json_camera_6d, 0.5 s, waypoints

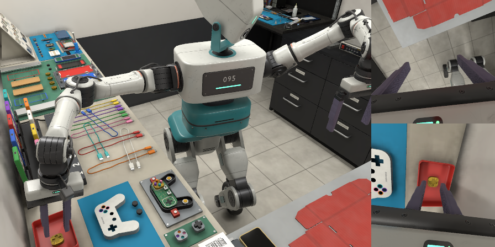R -347 282 835, -17 86 49, -85 12 -51, 38. L 539 0 1029, 0 82 57, -96 16 -23, 128. Base. Camera 766, 0 -82 -57
{"right": {"position": [-0.347, 0.282, 0.835], "rotation": [0.494, 0.500, -0.711, -0.853, 0.118, -0.509], "gripper": 0.038}, "left": {"position": [0.539, 0.000, 1.029], "rotation": [0.286, 0.551, -0.784, -0.958, 0.164, -0.234], "gripper": 0.128}, "base": [0.000, 0.000, 0.000]}

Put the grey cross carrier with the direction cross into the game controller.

{"right": {"position": [-0.316, 0.252, 0.819], "rotation": [0.494, 0.501, -0.711, -0.855, 0.131, -0.502], "gripper": 0.042}, "left": {"position": [0.539, 0.000, 1.029], "rotation": [0.286, 0.551, -0.784, -0.958, 0.163, -0.234], "gripper": 0.128}, "base": [0.000, 0.000, 0.000]}
